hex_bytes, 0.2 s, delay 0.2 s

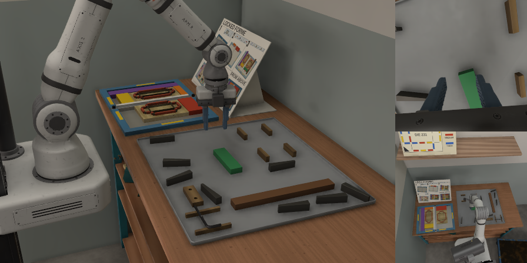R 49 597 1291, -1 100 0, 99 1 13, 46. Base. Camera 692, 0 43 90, 100 1 0

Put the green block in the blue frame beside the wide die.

6FA8318977FC7FE6E993D800800800
